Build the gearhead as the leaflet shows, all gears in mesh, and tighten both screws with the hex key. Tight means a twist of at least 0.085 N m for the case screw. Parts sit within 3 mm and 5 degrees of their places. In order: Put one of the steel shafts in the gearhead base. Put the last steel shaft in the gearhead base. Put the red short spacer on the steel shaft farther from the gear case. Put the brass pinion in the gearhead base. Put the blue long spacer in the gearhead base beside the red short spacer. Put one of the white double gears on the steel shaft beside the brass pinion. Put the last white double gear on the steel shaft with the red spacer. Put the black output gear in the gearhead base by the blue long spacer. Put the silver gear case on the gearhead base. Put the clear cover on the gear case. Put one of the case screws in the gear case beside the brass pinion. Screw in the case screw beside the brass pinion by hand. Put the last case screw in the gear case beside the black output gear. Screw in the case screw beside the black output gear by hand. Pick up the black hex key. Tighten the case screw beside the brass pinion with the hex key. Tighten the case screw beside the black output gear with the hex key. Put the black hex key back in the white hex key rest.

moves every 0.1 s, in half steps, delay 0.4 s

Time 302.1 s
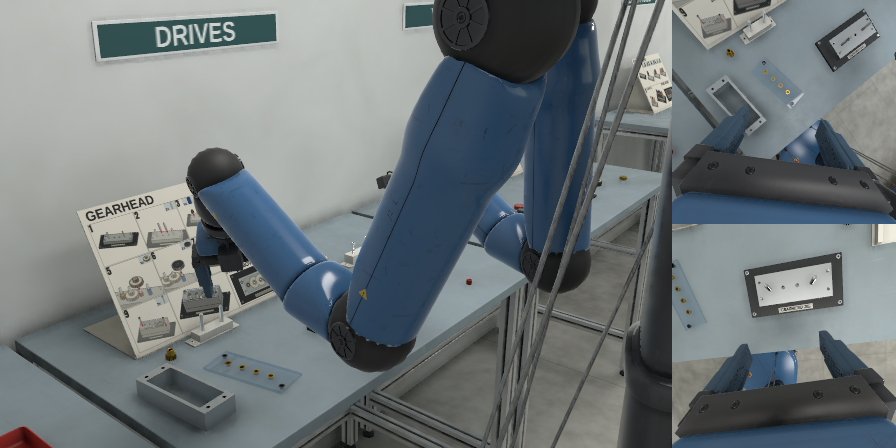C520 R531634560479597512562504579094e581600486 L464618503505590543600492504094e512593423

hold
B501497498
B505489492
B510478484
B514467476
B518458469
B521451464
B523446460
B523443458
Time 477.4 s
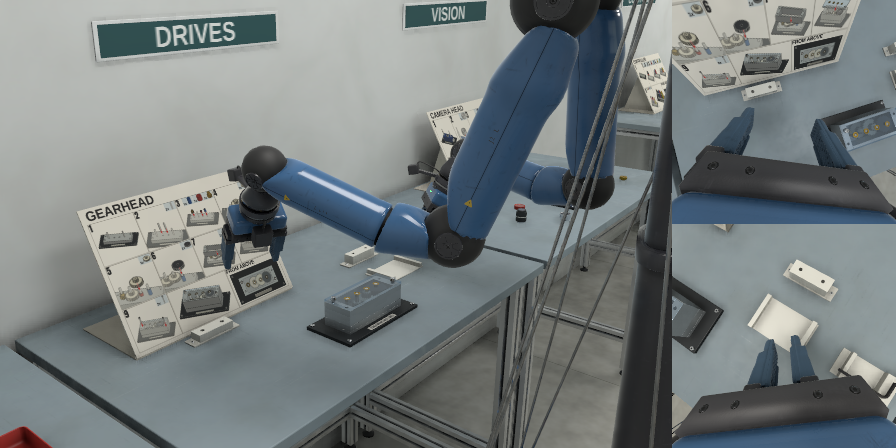C520 R548651645450587499498500600021e626600583 L461626552480586546592500539081e547596502

hold
R505500507500494500503
R513502518498486500500
R522504535496474501500
R533506549496462501500
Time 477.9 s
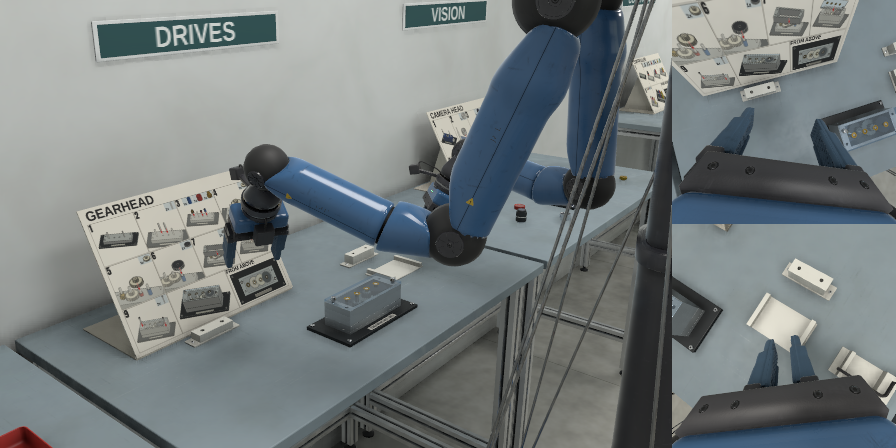C520 R548651646450587499498500600021e626600583 L462626553480587546592500539081e547596502

R541508562495452505500
R547508571493444507500
R550506574494444511500
R550506572492446514500
R546510563492454514500
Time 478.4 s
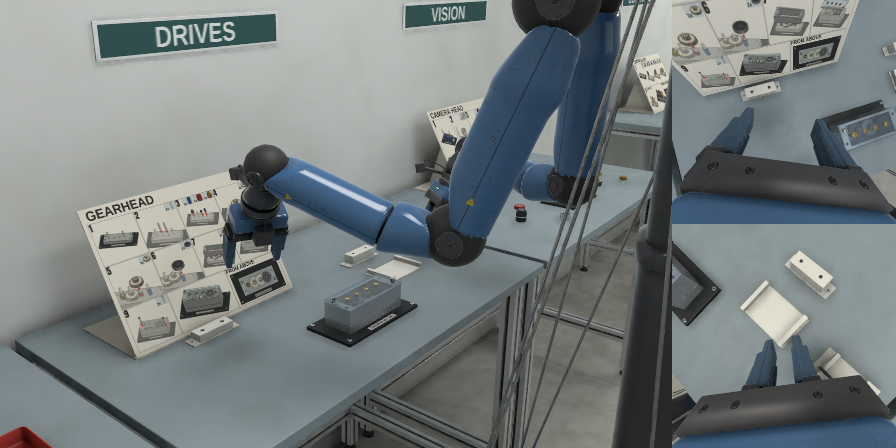C520 R554652654451586485474502596024e621601590 L462626553480586546592500539081e547596502

R538512552494462513500
R527516536496474511500
R514518522497486507500
R505518507
R502512502
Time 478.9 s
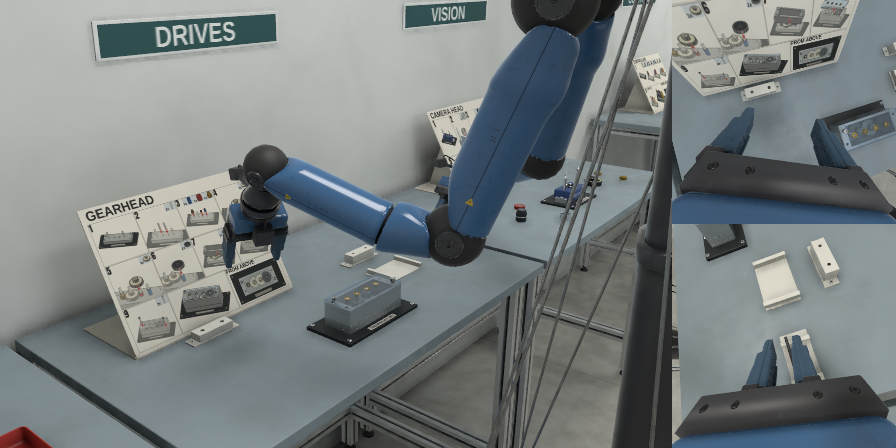C520 R567655673455577455431502573024e613595620 L462626553480587546592500539081e547596502

hold
hold
R500500500
hold
hold
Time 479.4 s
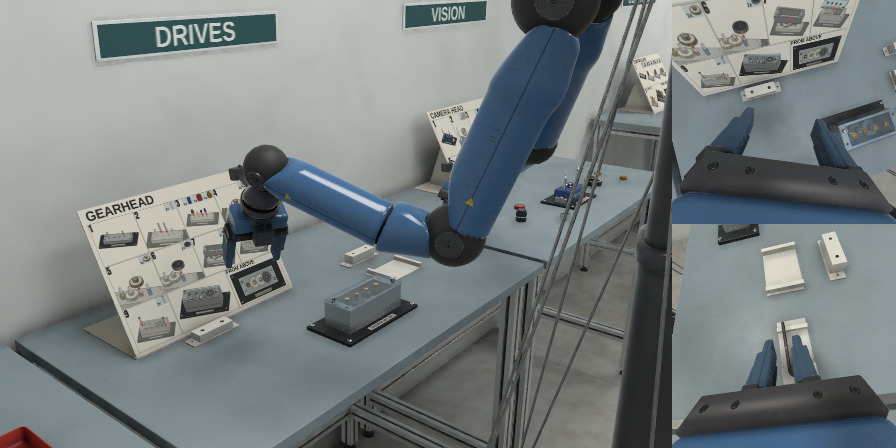C520 R570659677456574449424500566024e612590633 L462626553480587546592500539081e547596502

R500504500500498500500
R500512500
R502520502
R502528502
R500530500
R500526500
R500518500
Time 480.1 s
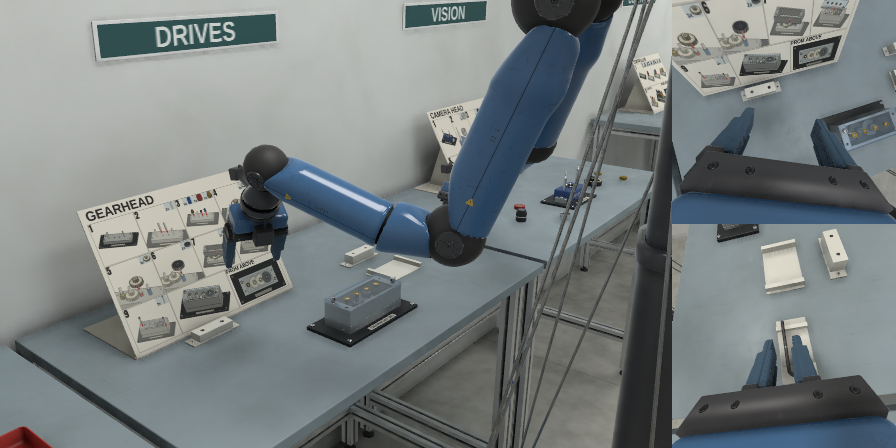C520 R570660677457574449424500565024e611589634 L462626553480587546592500539081e547596502

R500510500
hold
hold
R502500500500500500476
hold
